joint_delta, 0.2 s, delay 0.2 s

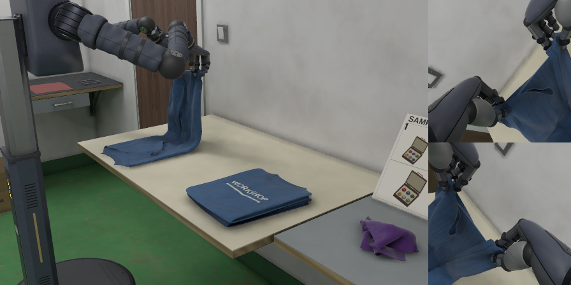R joints 58 35 -59 105 40 -75 39, 591 -98 1132, 9 0 -100, 93 34 9, 4, tips 15 34 126, 23 53 126, 4 53 128, -13 48 122, -28 49 109. L joints 67 34 -70 104 41 -71 46, 596 81 1133, 10 0 -100, -94 33 -9, 0, tips 15 -39 125, 22 -53 126, 4 -51 126, -13 -47 122, -27 -48 110. Torso joints 873. Base. Camera -400 -1759 1489, 51 80 -32, 84 -54 -2

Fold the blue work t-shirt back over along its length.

R481505495511482509509496t501525490i497486495m501490495r500499499l500500500 L481506495510481509509500t502479492i498513495m500507497r500500500l500500500 B500500500
